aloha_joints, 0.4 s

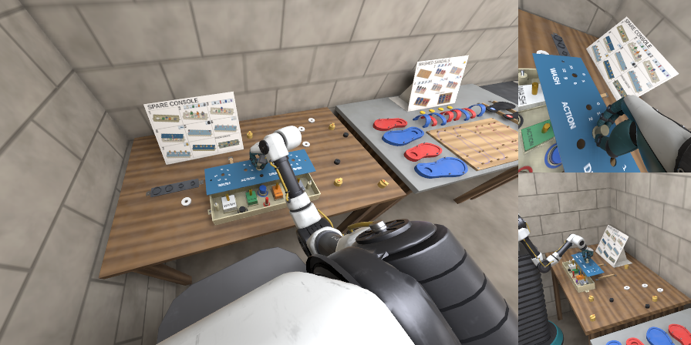R joints 16 12 110 26 -89 -17, 494 -237 138, 0 0 -100, 90 43 0, 12, tips 16 31 124, 24 58 125, 6 59 125, -10 43 56, -22 42 51. Torso joints 428. Base. Head -25 52. Camera 61 -36 704, 55 -26 -79, -42 -91 0
[0.274, 0.201, 1.912, 0.448, -1.559, -0.295, 0.13, 0.016, 0.031, 0.124, 0.024, 0.058, 0.125, 0.006, 0.059, 0.125, -0.010, 0.043, 0.056, -0.022, 0.042, 0.051, 0.428, 0.000, 0.000, 0.000, -0.438, 0.909]

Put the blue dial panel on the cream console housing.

[0.138, 0.237, 2.098, 0.490, -1.617, -0.223, 0.00, 0.016, 0.044, 0.120, 0.023, 0.052, 0.123, 0.006, 0.053, 0.122, -0.010, 0.043, 0.056, -0.021, 0.041, 0.052, 0.428, 0.000, 0.000, 0.000, -0.435, 0.908]
